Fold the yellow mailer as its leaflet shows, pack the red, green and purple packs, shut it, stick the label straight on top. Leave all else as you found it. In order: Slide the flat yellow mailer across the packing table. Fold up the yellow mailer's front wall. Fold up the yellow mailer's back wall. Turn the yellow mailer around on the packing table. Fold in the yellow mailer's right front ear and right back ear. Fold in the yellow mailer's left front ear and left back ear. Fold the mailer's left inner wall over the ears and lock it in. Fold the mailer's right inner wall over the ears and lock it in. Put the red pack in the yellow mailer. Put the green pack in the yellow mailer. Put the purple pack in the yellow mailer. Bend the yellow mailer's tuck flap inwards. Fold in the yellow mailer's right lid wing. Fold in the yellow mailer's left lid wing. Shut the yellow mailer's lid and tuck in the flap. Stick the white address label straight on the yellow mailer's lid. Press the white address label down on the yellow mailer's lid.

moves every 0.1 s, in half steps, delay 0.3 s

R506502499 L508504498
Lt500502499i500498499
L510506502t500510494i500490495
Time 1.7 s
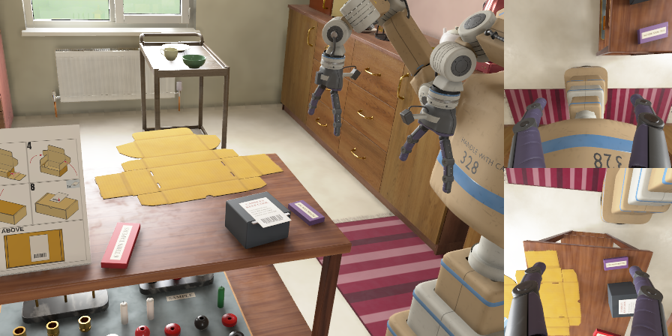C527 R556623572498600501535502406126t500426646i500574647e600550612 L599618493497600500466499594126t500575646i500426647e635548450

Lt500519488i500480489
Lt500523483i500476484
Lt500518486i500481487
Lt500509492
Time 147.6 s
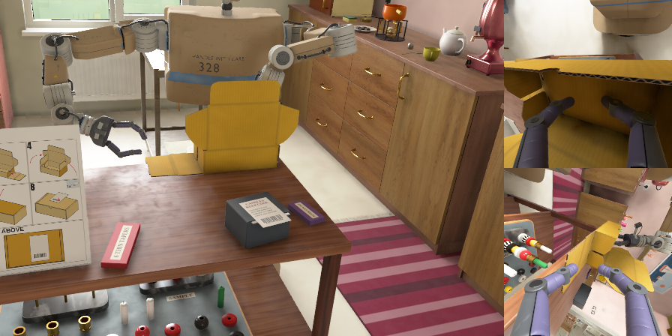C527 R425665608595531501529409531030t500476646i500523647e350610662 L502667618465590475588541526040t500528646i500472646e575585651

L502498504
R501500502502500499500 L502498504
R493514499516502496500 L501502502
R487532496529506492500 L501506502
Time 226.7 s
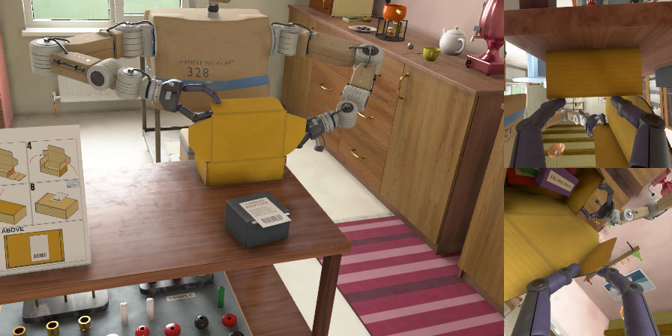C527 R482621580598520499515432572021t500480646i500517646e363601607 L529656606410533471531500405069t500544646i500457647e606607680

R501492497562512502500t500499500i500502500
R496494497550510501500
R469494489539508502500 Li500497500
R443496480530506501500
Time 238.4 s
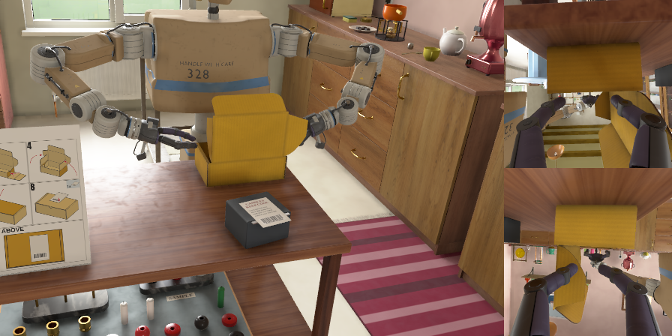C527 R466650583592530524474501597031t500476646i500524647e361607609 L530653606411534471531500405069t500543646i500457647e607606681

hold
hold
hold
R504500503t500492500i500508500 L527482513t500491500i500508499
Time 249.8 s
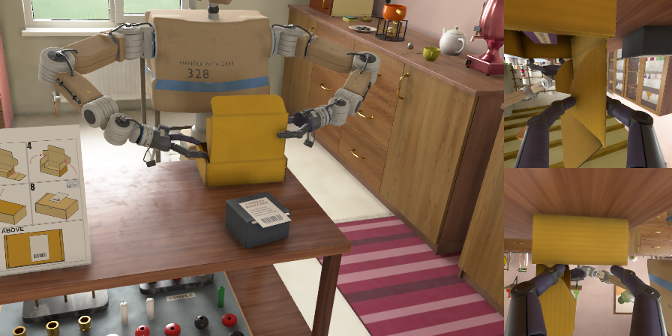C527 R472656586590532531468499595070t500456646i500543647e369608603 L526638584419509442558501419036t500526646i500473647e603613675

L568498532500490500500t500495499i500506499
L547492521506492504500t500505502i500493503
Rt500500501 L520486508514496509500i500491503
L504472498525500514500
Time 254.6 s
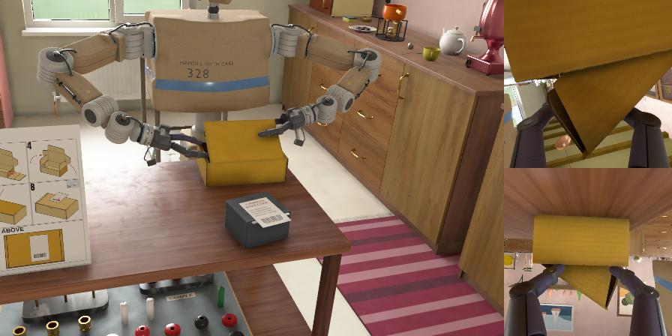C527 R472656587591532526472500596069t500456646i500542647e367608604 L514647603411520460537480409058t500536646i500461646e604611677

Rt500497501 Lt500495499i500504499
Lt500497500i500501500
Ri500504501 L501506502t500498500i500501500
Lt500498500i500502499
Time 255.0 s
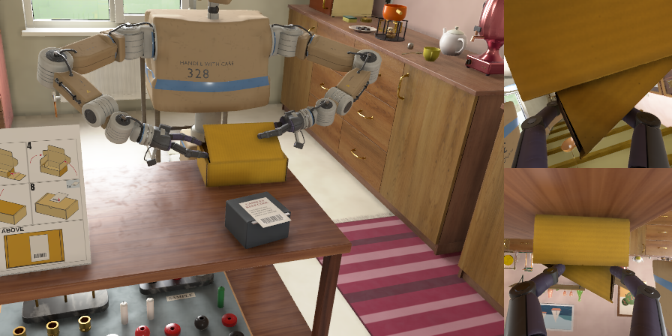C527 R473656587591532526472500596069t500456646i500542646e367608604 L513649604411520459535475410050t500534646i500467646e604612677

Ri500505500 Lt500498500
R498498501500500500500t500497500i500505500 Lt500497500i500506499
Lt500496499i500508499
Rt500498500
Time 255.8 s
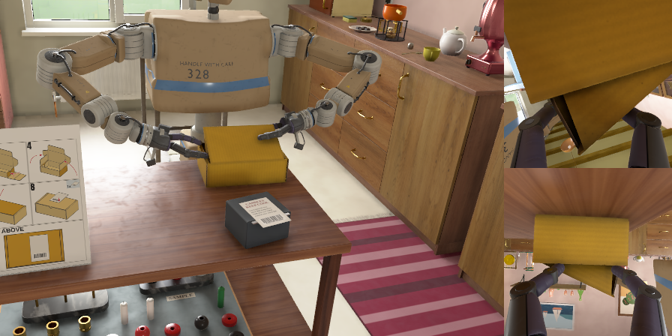C527 R472655586591531526473500596073t500455646i500545647e367608605 L514650604411521460535476410055t500536646i500463646e604612678

Rt500501500i500501500
Ri500498500
Rt500499500i500500499 Li500505499
Ri500500499 L498504505t500498500i500502500
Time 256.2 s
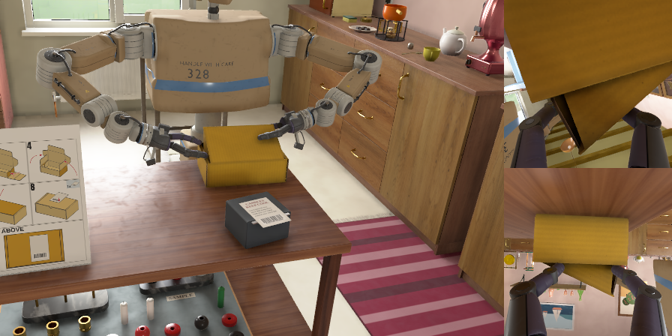C527 R472655586591532526473500596073t500455646i500545647e366608605 L514650604411521460535476410055t500536646i500464646e604612678

Ri500501500 L495512512t500501500i500499500
R500506504499500503500 L494518519t500502500i500497500
R498516505498498505500 L493522522t500502500
R494508505 L495526521i500498500
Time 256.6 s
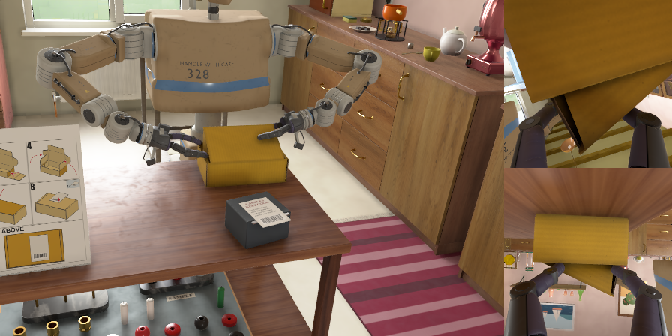C527 R472655586591532526473500596073t500455646i500544646e367608605 L514650604411521460535476410056t500536646i500464646e605612678

R490494503500502504500 L495532516
R485478501 L497530511
R479462495 L499528507
R467456492500502500500 L500516504t500498500
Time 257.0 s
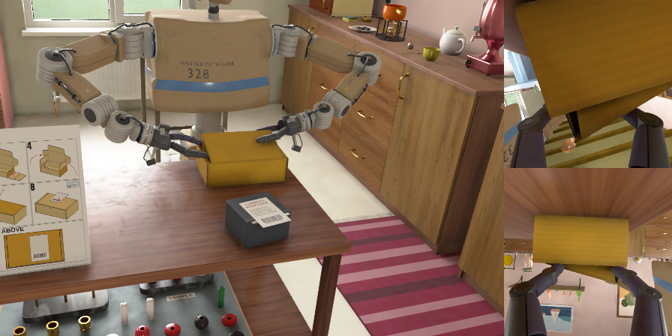C527 R472656587591533526472500596074t500454646i500545646e367608605 L512653607411521460535476410061t500540646i500462646e605614679

R450456490
R454466490 Lt500497499
R475482495
Lt500496499
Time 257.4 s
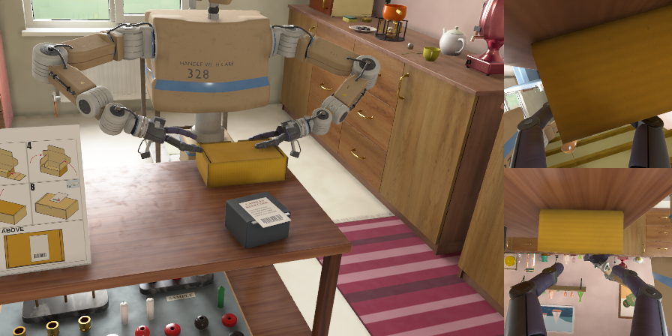C527 R469651586591534525473500596075t500454646i500546647e363605607 L512659609411520460535476410062t500540646i500461646e604617679

Lt500495500
hold
Lt500495500
Lt500495500
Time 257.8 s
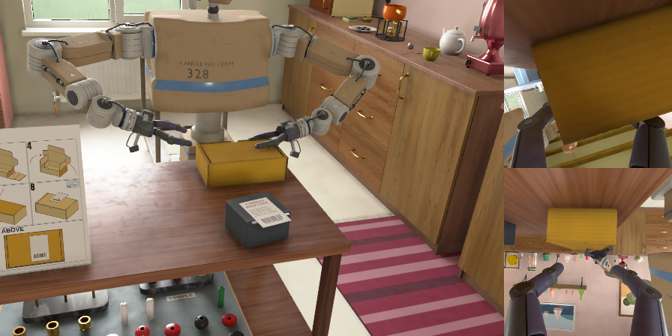C527 R461646584591534524474500597075t500454646i500546647e359603610 L512659609411520460535475410062t500541646i500461646e604617679

R504498503
Lt500494500
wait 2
L500490504
L500476504
L499462503
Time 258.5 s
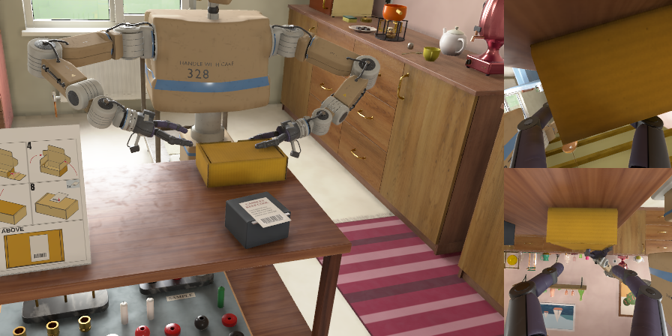C527 R462646584591534525474500597075t500454646i500546647e359603610 L512659609411520459535475410061t500540646i500461646e604617679

L501452502t500502500
L507448505t500504500
L520444508t500504500
L541440515
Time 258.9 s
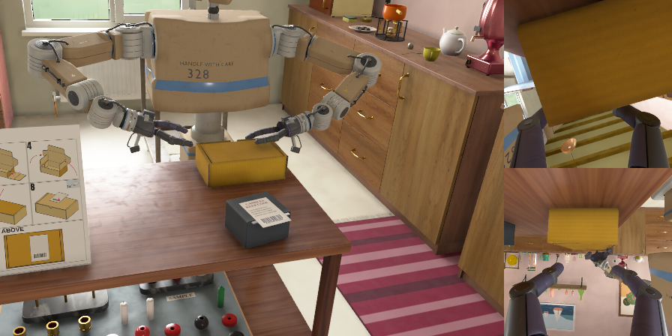C527 R462646584591534525474500597075t500454646i500546647e359603610 L512654609411521460535477409057t500535646i500461646e605615680

L556442521
L542462517
L515484508
hold
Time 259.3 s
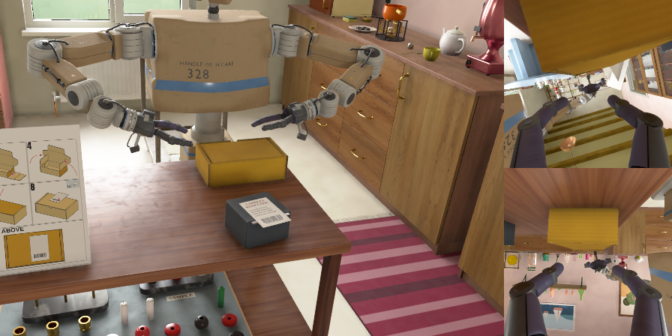C527 R462646584591534525474500597075t500454646i500546647e359603610 L516645610411521460536477409060t500539646i500461646e608609685

hold
R503492492519516488500t500506500i500494500 L511492503505498497500t500495500i500505500
R506488481536534479500t500512500i500488500 L522486507510494493500e505476513
R507486474546544472500t500512500i500488500 L526482507512494489500t500495500i500505500e506466515
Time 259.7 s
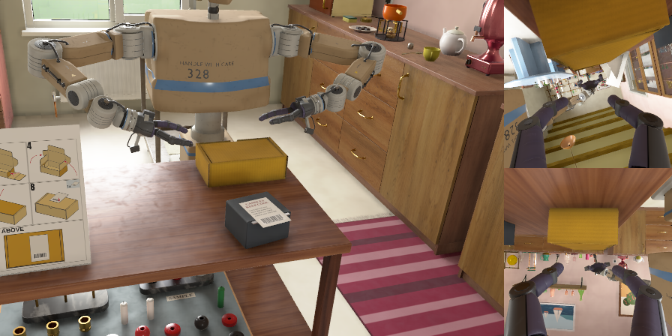C527 R462646584591534525474500597075t500454646i500546647e359603610 L521640612411521460535477409061t500539646i500461646e610607690

R510484475546544472500t500512500i500488500 L526482507512494489500t500495500i500505500e504472512
R510486475546544472500t500512500i500488500 L528486506512494489500t500495500i500505500
R510484475544544473500t500512500i500488500 L528484506512494489500t500495500i500505500
R510486475544544473500t500503499i500496499 L525484505512494489500t500495500i500505500
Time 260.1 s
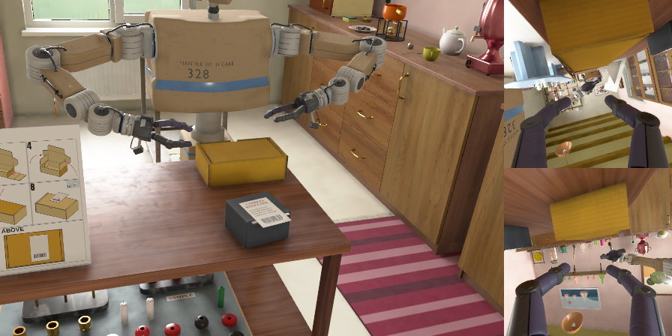C527 R463644580597519512491482598055t500464646i500536647e356609613 L525638613413527459537480409052t500534646i500466646e611603692

R510484477546544472500t500510497i500485496 L525482505512494489500t500495500i500505500
R511484478547542474500t500504499i500495499 L526484507512494489500t500495500i500504500
R510482477545542474500t500511497i500486496e513526495 L526484507514494488500t500495500i500504500
R512484476547544474500t500500501i500499500e521528489 L526484507515496490500t500495500i500504500
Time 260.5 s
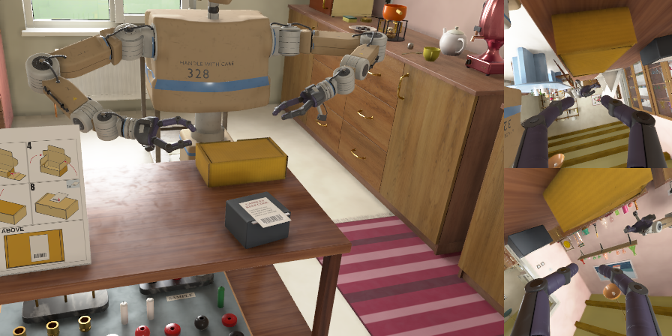C527 R466640573598499481516447583030t500477646i500524646e354616617 L531635613418538457541486410038t500527646i500472646e611598696

R512484476547544474500t500496502i500504502 L525484505513496491500t500495500i500504500
R515482477544544473500 L525484505512494489500t500495500i500504500
R514480475544544473500i500505502 L526484507512494489500t500495500i500504500
R514480475543544474500 L526484507512494489500t500495500i500504500
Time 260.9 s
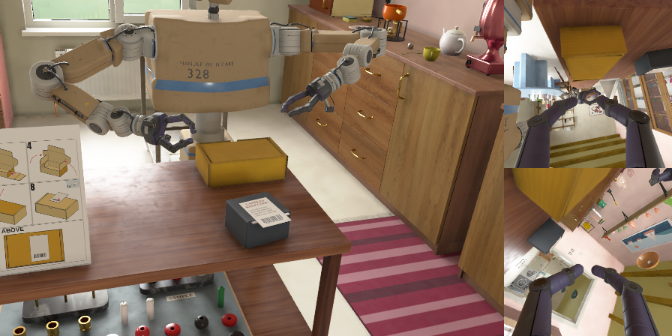C527 R468637567587493451524419554013t500484644i500514644e356622617 L537633614423548459543492410027t500521646i500477646e611595698

R514480475543544474500 L523482506512494489500t500495500i500504500
R514480475545544474500 L525482505512494489500t500495500i500504500
R512482476544542475500e611546470 L522484504512496489500t500495500i500504500
R509488486530528484500e586530478 L513490504t500495500i500504500
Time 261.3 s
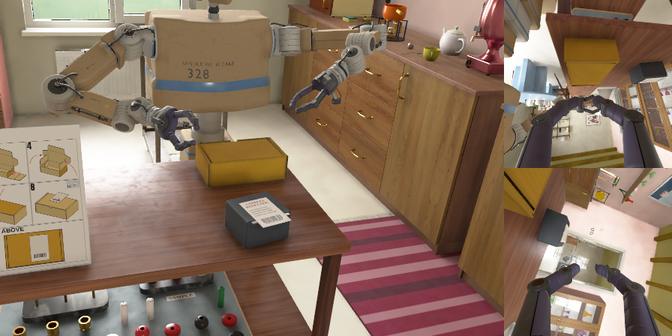C527 R470634561567498425518403519023t500480646i500520646e365630613 L543630615429557460547497412016t500514646i500481646e611591699

R504494495 L504496503503498496500t500495500i500504500
Lt500496500i500504500
Li500504500
Li500504500
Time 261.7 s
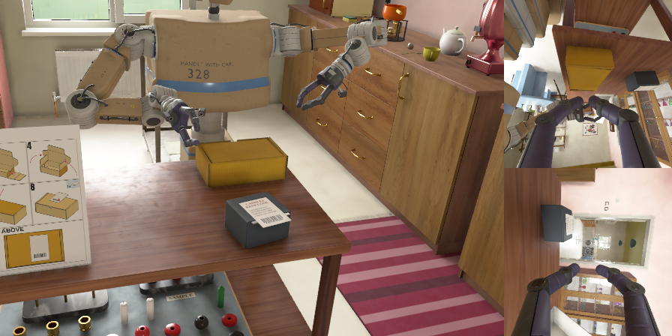C527 R472632556548511413505401491024t500480646i500520646e383639608 L547628616433564462549500413005t500508646i500486646e610587698

Li500504500
Li500505500
R497496504 L496498502i500505500
Lt500497499i500504498
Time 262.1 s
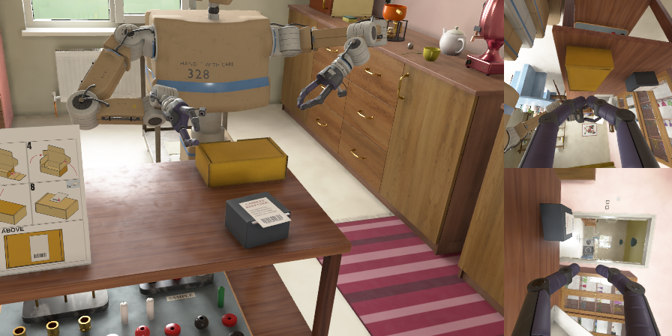C527 R472632556548510413505401491024t500480646i500520646e385639607 L547628616433564462550500413000t500505646i500490647e610587698

Lt500495498i500506497
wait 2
B499502498
B498507493
Lt500497498i500505498 B496515484
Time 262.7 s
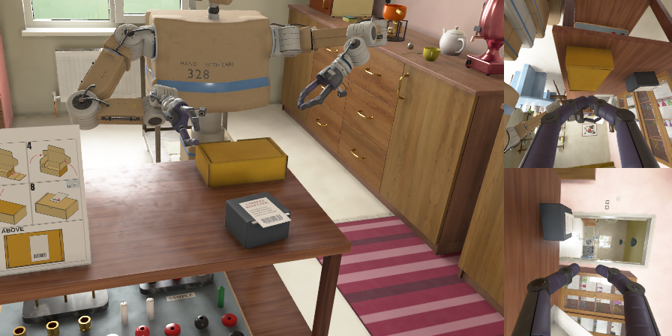C527 R472632556548510413505401491024t500480646i500520646e385639607 L547628616433564462549500413000t500505646i500492647e610587698

B493523475
B491531467
B489539459
Li500504498 B487546452
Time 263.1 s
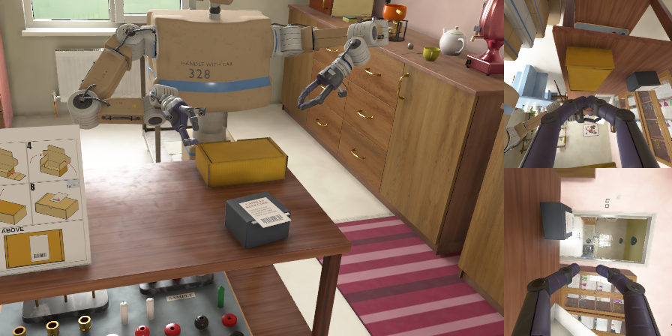C527 R471632557546510412505401491024t500480646i500520646e385639611 L547628616433564463548500412000t500505646i500492647e613587697

B486551447
B485557441
Lt500497499 B484562436
B483563434
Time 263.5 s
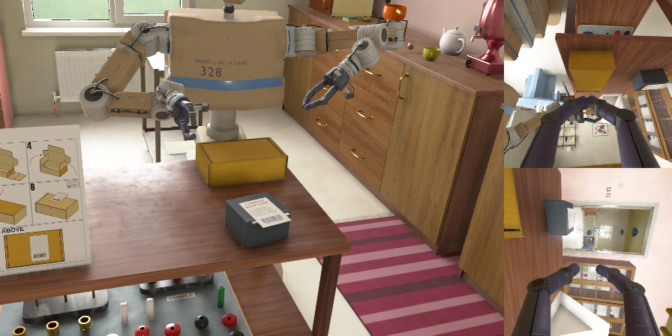C527 R469632567536510407504401491024t500480646i500520646e389639629 L551628616429564471538499407000t500505646i500492647e625587689

B483565431
B483567430
B483568429
Lt500498498 B483567431
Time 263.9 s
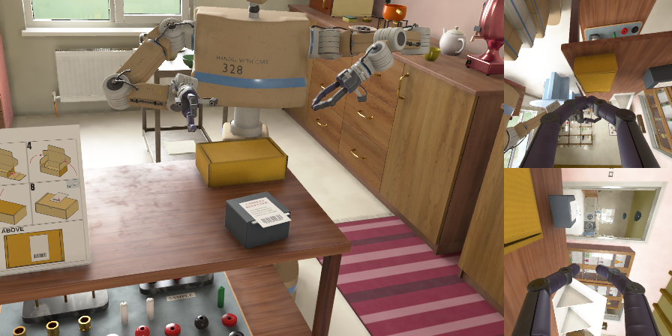C527 R468632582519510402502401490024t500480646i500520646e401639658 L558628616425564484520500402000t500505646i500492646e644587675

Li500504498 B484562435
B484561436
B485556441
Li500503499 B486551447
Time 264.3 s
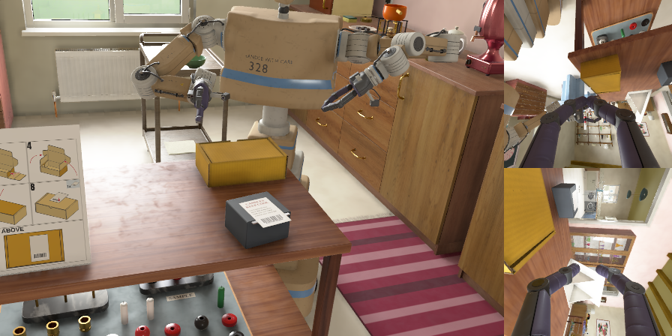C527 R471631599499510401500401490024t500480646i500520646e419639686 L565628615423564499501500400000t500505646i500492646e660587655

B488544454
B490537461
B492530469
B493522477
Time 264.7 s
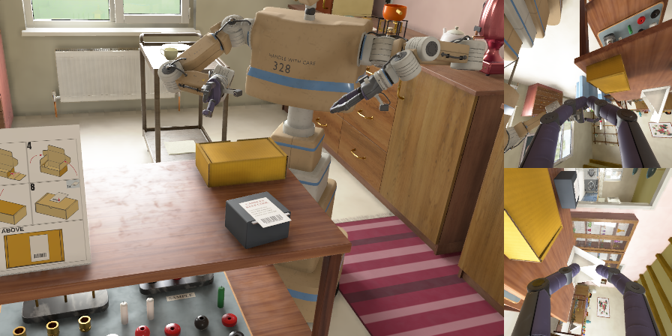C527 R475632613482510402499401490024t500480646i500520646e439639708 L571628612424564512484500401000t500506645i500492646e671587635

L501496511500500500500 B495515484
L511490526 B497508492
B499506492
R523494522498500501500 B500511484
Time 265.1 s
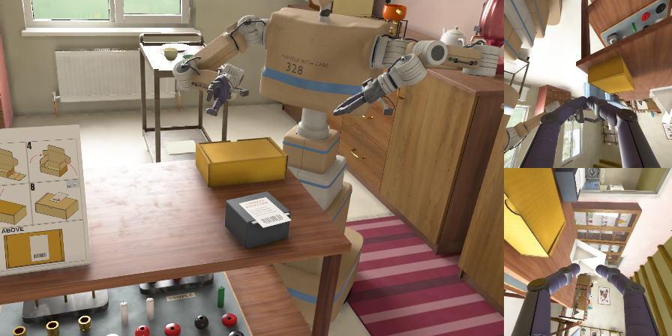C527 R476633617473512404497401489024t500480646i500520646e451639718 L572629607426564520475501403000t500506645i500492646e676587625

R523498515 B501519472
R526498511498498501500 B502527460
R525496510 B503534448
R523496510 B503541439
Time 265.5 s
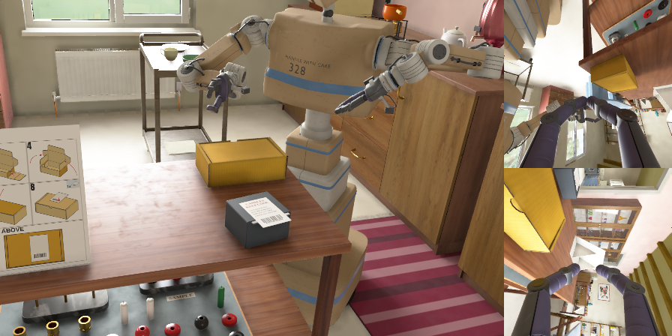C527 R476631622470511405497401490024t500480646i500520646e456641721 L573628609426564522471499404000t500506645i500492646e679588622

B503546432
R522496509 B503551425
B504554420
L504500503 B504556418
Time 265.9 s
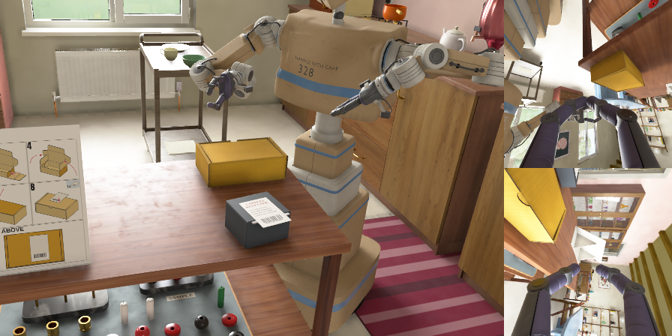C527 R476631629459510410495401491024t500480646i500520646e469641730 L569628603430564532458500409000t500506645i500492646e676588601

B504557416
B504556418
B504553421
B504551425
